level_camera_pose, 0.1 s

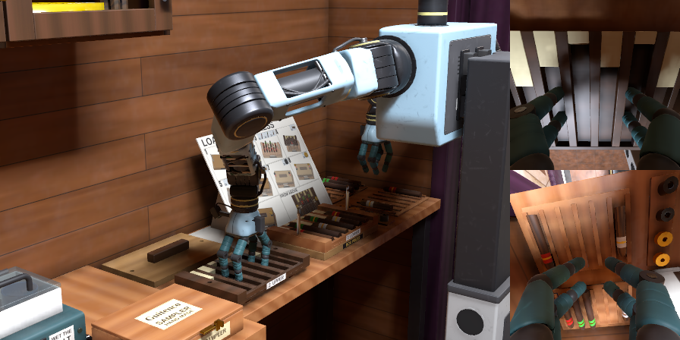R 350 514 1996, 2 100 1, -71 2 -70, 24, tips 19 -20 131, 19 20 131, -19 20 131, -19 -20 131. L -26 591 1434, 0 100 0, 60 0 80, 75, tips 19 45 131, 19 -46 131, -19 -46 131, -19 45 131. Base. Camera 617, 0 25 97, 100 1 0
R587628749502600501429502430024t500500500i500500500m500500500r500500500 L494648608500600500560500580075t500500500i500500500m500500500r500500500 B500500500

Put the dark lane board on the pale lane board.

R581633763501600500437501422024r500499500 L494646608500600500560500580059t500465493i500552484m500553483r500448484
